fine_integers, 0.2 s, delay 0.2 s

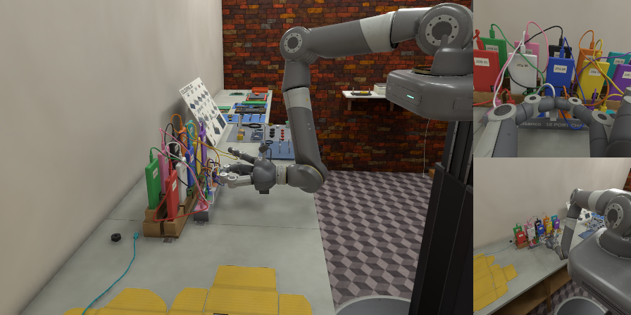R 628 -120 892, 99 -17 -2, -16 -99 5, 0, tips 0 -8 158, 30 126 155, 0 11 161, -30 120 161. Base. Camera 583 951 1338, 0 -94 -34, -100 1 -1
62773,-11973,89171,21436,-1280,20840,0,0,-788,15818,3035,12639,15541,0,1150,16139,-3034,12004,16121,0,0,0

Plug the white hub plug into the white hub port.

64136,-11607,89189,21166,-1205,21037,52,0,245,15037,3034,12589,15579,0,60,15633,-3034,12018,16112,3,0,1
